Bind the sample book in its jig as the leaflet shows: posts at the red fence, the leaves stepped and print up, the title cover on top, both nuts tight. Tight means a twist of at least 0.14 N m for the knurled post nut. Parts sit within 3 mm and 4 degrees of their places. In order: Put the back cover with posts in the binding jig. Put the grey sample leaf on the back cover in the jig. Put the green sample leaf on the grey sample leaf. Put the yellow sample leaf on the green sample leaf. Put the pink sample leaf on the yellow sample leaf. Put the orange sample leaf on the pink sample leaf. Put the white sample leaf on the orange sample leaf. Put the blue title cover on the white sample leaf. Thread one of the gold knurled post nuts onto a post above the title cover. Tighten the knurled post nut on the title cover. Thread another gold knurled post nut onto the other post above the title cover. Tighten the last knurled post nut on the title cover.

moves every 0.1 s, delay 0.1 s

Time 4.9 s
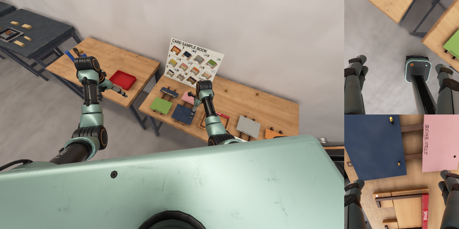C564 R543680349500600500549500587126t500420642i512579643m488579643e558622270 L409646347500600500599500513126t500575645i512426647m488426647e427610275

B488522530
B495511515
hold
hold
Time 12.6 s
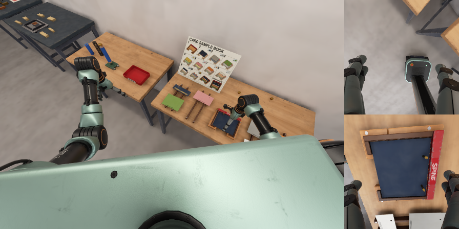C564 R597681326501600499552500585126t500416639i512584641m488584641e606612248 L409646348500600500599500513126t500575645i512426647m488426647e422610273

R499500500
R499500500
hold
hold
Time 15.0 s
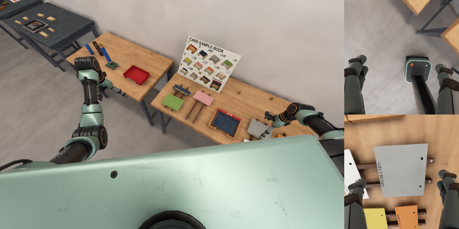C564 R654680314500600500555500584126t500422644i512577645m488577645e631583248 L408646348500600500599500513126t500575645i512426647m488426647e422610272

R499524500500500499500t500502501i500498501m500498501
R499526500
R499520500
R499513499
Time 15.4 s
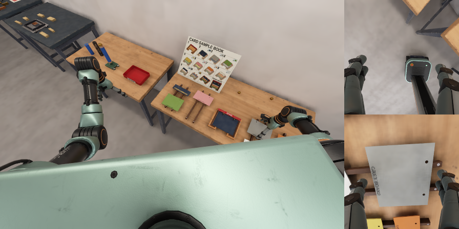C564 R654690314500600500555500584126t500424645i512575646m488575646e625592250 L408646348500600500599500513126t500575645i512426647m488426647e422610272

R499506498
R499502498
hold
hold
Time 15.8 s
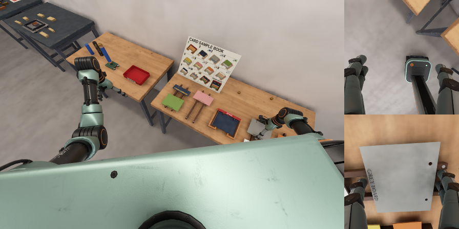C564 R654693314501600500555500584126t500424645i512575646m488575646e623595252 L408646348500600500599500513126t500575645i512426647m488426647e422610273

Rt500504500i500495500m500496500
Rt500510501i500491501m500492501
Rt500504501i500496501m500497501
Rt500504502i500496502m500497502
R499497499t500505502i500495502m500495502
R499493499i500495501m500495501
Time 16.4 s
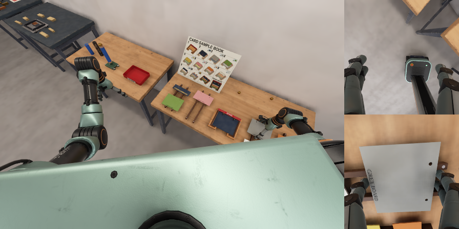C564 R654693314501600500555500584124t500429646i512571647m488571647e623595251 L408646348500600500599500513126t500575645i512426647m488426647e422610272

R498486499
R494477500
R487472501m500497501
R473478502500499500500
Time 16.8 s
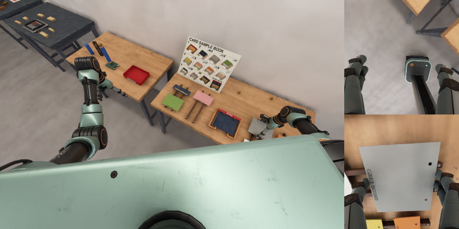C564 R654689314501600500555500584123t500430646i512569647m488569647e626591249 L408646348500600500599500513126t500575645i512426647m488426647e422610272

R459489504
R453497505500499501500
R454500505
R453500506
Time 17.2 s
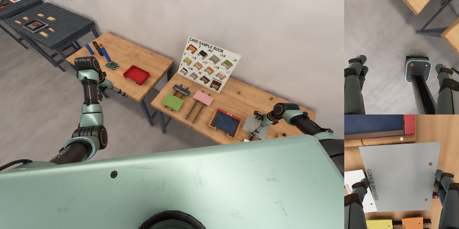C564 R638682316501600500554499584123t500430646i512569647m488570647e629587246 L408646348500600500599500513126t500575645i512426647m488426647e422610273

R454500505500499500500
R453500505
R453500505
R454501505
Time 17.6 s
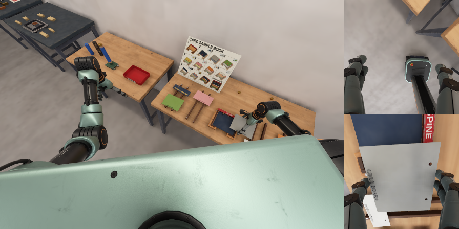C564 R618683319501600500553500585123t500430646i512569647m488570647e622597244 L408646348500600500599500513126t500575645i512426647m488426647e422610272

R455501505500499501500
R460500505
R469500503499499500500
R479500502
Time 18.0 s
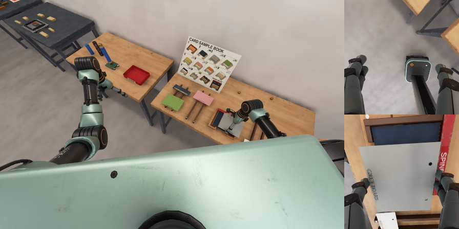C564 R601683321500600500552500585123t500430646i512569647m488570647e610609243 L408646348500600500599500513126t500575645i512426647m488426647e422610272

R487499501
hold
hold
hold
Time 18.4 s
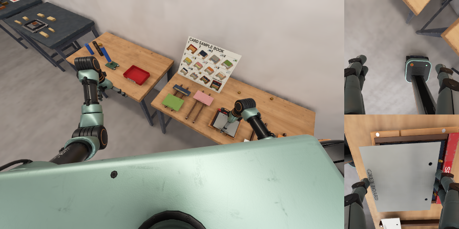C564 R593683322500600499552501586123t500430646i512569647m488570647e605613244 L409646348500600500599500513126t500575645i512426647m488426647e422610272

hold
hold
R499499498
hold
R500499498
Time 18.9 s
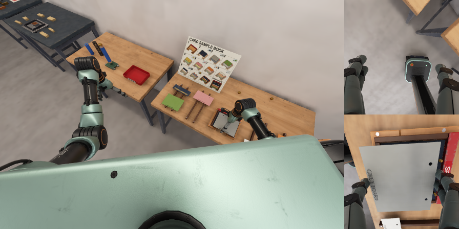C564 R593684322500600499552501586123t500430646i512569647m488570647e605613244 L408646348500600500599500513126t500575645i512426647m488426647e422610272

hold
hold
R503499504501500500500t500506501i500495501m500495501
R505500510t500508502i500493502m500493502
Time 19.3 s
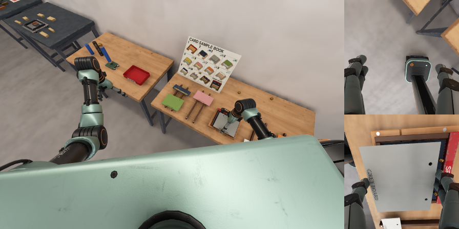C564 R593684321500600499552501586123t500430646i512569647m488570647e605613244 L408646348500600500599500513126t500575645i512426647m488426647e422610272

R505500510t500509502i500492502
R504501508t500510502m500493502
R504501506
R503500504501501500500
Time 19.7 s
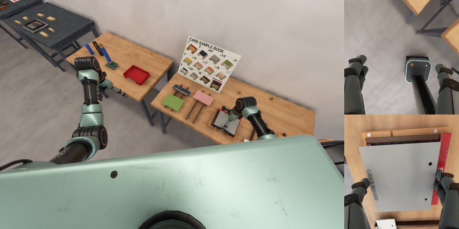C564 R595684325500600500552500586122t500430646i512569647m488569647e604613247 L408646348500600500599500513126t500575645i512426647m488426647e422610272

R501500502
R501502500
R500503499
R499503499501500499500
